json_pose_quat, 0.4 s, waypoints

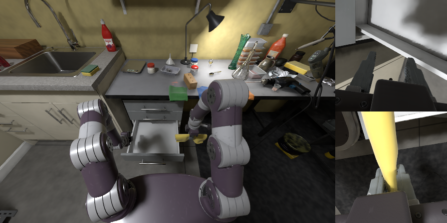R 401 -156 623, 0 0 -100, 100 1 0, 21. L 457 290 522, 65 0 -76, -76 0 -65, 51. Base. Head 0 48. Camera 21 0 1295, 67 0 -74, 0 -100 0
{"right": {"position": [0.401, -0.156, 0.623], "rotation": [0.002, 0.704, 0.710, -0.001], "gripper": 0.021}, "left": {"position": [0.457, 0.290, 0.522], "rotation": [0.245, -0.663, 0.665, -0.243], "gripper": 0.051}, "base": [0.000, 0.000, 0.000], "head": [-0.002, 0.838]}

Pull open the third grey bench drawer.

{"right": {"gripper": 0.019}, "left": {"rotation": [0.246, -0.662, 0.665, -0.243]}}
